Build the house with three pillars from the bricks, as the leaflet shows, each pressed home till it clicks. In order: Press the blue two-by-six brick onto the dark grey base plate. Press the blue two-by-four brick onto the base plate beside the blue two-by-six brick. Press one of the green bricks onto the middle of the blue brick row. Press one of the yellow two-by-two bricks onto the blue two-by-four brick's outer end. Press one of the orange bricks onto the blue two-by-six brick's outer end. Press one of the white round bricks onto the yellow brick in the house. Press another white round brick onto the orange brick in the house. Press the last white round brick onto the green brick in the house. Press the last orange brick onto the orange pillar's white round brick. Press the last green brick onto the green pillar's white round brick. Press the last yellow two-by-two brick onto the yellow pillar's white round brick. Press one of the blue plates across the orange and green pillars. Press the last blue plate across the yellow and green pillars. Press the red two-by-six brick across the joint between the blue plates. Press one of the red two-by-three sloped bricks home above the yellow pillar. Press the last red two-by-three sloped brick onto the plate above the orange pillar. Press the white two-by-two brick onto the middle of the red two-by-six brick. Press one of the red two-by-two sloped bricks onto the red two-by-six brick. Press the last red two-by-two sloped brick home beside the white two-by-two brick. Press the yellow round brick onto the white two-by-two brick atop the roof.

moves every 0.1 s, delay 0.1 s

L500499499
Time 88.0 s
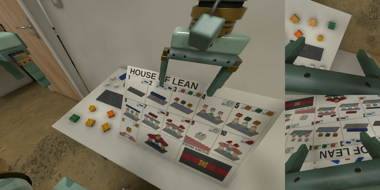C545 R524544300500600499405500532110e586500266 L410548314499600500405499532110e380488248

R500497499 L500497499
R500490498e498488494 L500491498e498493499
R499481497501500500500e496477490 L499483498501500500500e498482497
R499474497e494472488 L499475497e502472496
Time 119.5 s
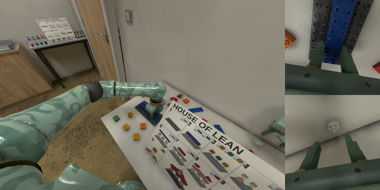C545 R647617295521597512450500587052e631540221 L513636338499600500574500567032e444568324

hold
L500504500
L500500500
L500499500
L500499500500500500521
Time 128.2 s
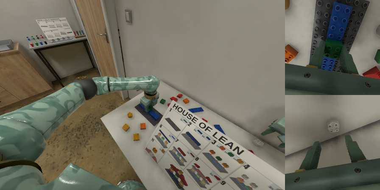C545 R647617295521597512450500587052e630540220 L505631346499600500573501568031e438565325

L500499499
hold
hold
hold
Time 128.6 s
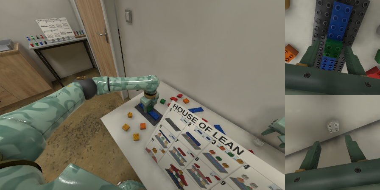C545 R647617295521597512450500587052e630540220 L505631346499600499573501568052e438565325

hold
L500490499
L499481497501502500500
L496475490501506500500
L493476480500510500500
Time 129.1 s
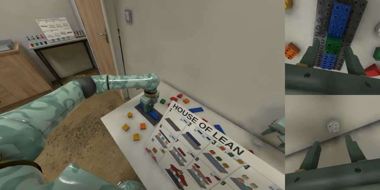C545 R647617295521597512450500587052e630540220 L505627346499600500574501567052e437563325

L487485468500514500500
L482496458500517500500
L479501455500518500500
L479502456499518500500
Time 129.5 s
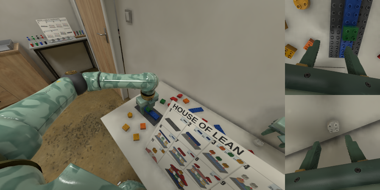C545 R647617295521597512450500587052e631540220 L499621331500600501587500549052e427560325

L478503455499518500500
L478505455499518500500
L480509459499515501500
L483514465499513501500
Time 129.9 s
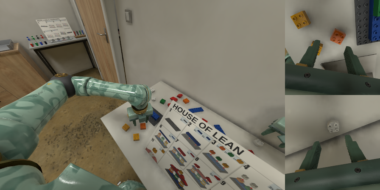C545 R647617295521597512450500587052e631540220 L490622313501600501597499524052e419563323

L488516477500509500500
L493516486500506500500
L497511493
L499504498499501500500
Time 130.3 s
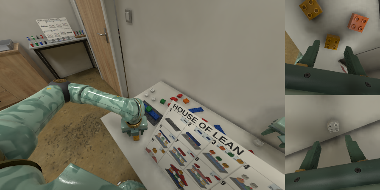C545 R647617295521597512450500587052e631540220 L486628304500600501599500513052e417567321

L500500500
hold
L500501500
L501512500500499500500
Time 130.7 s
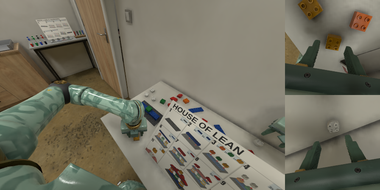C545 R647617295521597512450500587052e631540220 L486629304500600500599500512052e416568321

L501522500500498500500
L500519500
L500510500
L500503500
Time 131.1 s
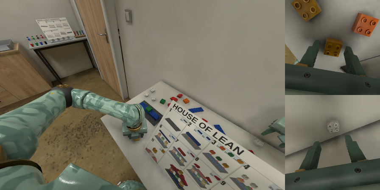C545 R647617295521597512450500587052e631540220 L486636304500600500599500514052e417572319

L500501500
hold
L500500499500500500460
L500499499500500500460
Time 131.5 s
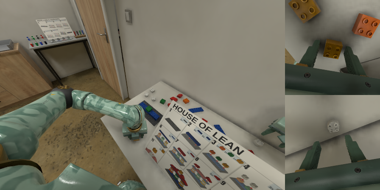C545 R647617295521597512450500587052e631540220 L486637304500600500599500514052e417573319

L500499500500500500462
hold
hold
hold
L501490501501499500500
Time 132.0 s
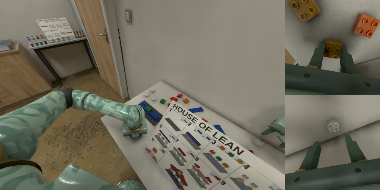C545 R647617295521597512450500587052e631540220 L486637304500600500599500514031e417572319

L504481504501497500500
L511476511500493500500
L519475519499488500500
L525479526499484501500
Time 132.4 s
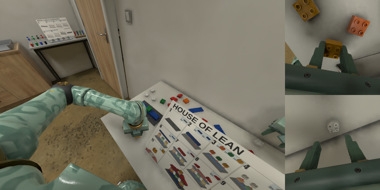C545 R647617295521597512450500587052e631540220 L489630307500600501598500519031e419568321

L529486530500483501500
L531491530500482500500
L530493530500481499500
L529496529501483499500
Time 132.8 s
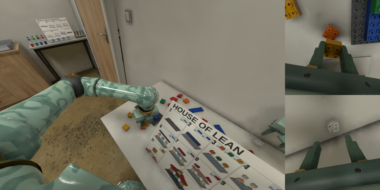C545 R647617295521597512450500587052e630540220 L500624319499600499590502543031e430562325

L527499528501485500500
L523502524501487500500
L519505520501490499500
L513507513501493499500
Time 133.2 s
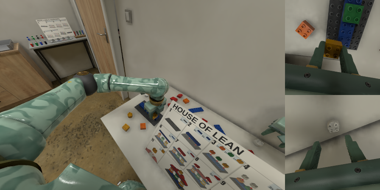C545 R647617295521597512450500587052e630540220 L512623331498600499578502563031e441561326

L507508507500496500500
L502506503
hold
hold
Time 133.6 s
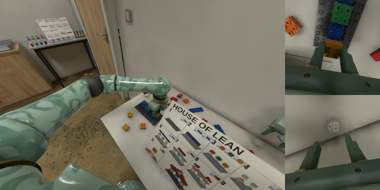C545 R647617295521597512450500587052e630540220 L516627335499600499573502568031e446563325

hold
L500503500500500499500
L500507501
L499507501
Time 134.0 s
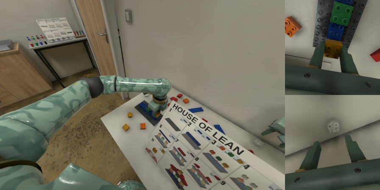C545 R647617295521597512450500587052e630540220 L516628335499600499573501568031e446563325

L500504500
L500503499
L500502499
L499502500
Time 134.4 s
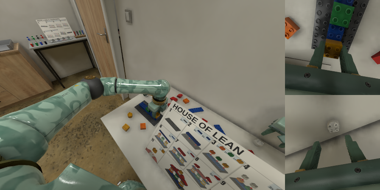C545 R647617295521597512450500587052e631540220 L516630335500600499573501568031e446565325

L499502500
L499505500
L499507500
L499507500500500500500
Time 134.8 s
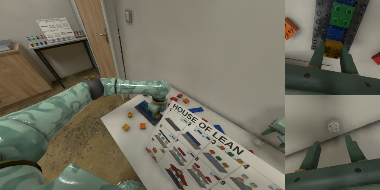C545 R647617295521597512450500587052e631540221 L516631335500600499573501568031e446566325

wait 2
L500502500
L500499500
hold
L500499500500500500521
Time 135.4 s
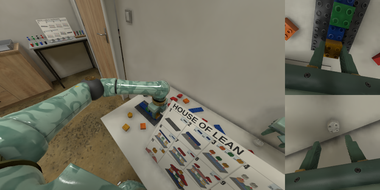C545 R647617295521597512450500587052e631540220 L516631335500600499573501568031e446565324

hold
L499499499
hold
hold
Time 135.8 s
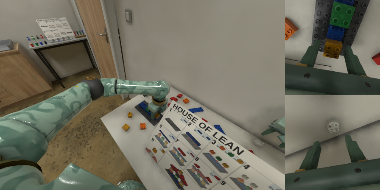C545 R647617295521597512450500587052e630540220 L516631335500600499573501568052e445565325

hold
L499490499500502500500
L497480497500504500500
L489473491500511500500
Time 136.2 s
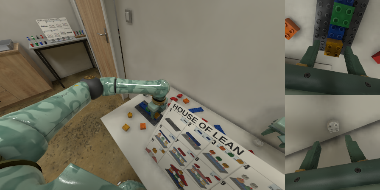C545 R647617295521597512450500587052e630540220 L515627335500600499575501566052e444563325

L479472485500518500500
L467481477501526500500
L461495472501530501500
L464510473500529501500
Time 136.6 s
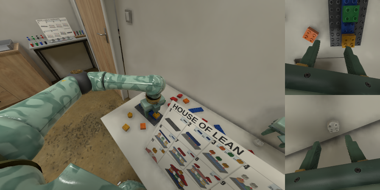C545 R647617295521597512450500587052e630540220 L505619327501600501591499542052e436559327

L472521479500524501500
L484525487499517501500
L493521494499511500500
L497512498500506500500
